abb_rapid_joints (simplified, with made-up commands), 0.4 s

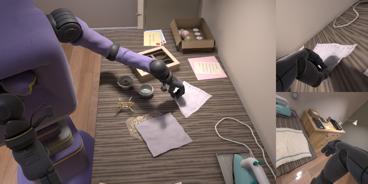R joints 114 10 -98 92 -112 80 -95, 552 15 284, 0 0 -100, 100 0 0, 83, tips 17 -11 104, 26 92 107, 7 92 107. L joints -8 39 29 106 13 -86 57, 355 621 40, -2 -3 -100, -32 -95 3, 0, tips 18 -35 104, 26 -51 106, 7 -51 106. Torso joints 297. Camera 867 75 841, -57 37 -73, 55 84 0
T_ROB_R: MoveAbsJ [113.7,10.2,-97.6,92.0,-111.5,80.0,-94.9], v10, fine, tool0;
T_ROB_R: g_MoveTo 82.6;
T_ROB_R: Set_thumb [16.7,-10.8,104.2];
T_ROB_R: Set_index [26.3,91.7,106.6];
T_ROB_R: Set_middle [7.2,91.7,106.6];
T_ROB_L: MoveAbsJ [-8.1,39.3,29.1,105.9,13.4,-86.3,56.8], v10, fine, tool0;
T_ROB_L: g_MoveTo 0.0;
T_ROB_L: Set_thumb [17.8,-35.4,103.6];
T_ROB_L: Set_index [26.3,-50.5,105.8];
T_ROB_L: Set_middle [7.2,-50.6,105.9];
Set_torso [296.8];

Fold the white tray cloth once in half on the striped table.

T_ROB_L: MoveAbsJ [2.6,40.9,25.1,99.8,7.1,-95.5,65.1], v150, fine, tool0;
T_ROB_L: Set_thumb [19.8,-57.1,92.7];
T_ROB_L: Set_index [26.3,-32.9,96.5];
T_ROB_L: Set_middle [7.2,-40.8,101.7];
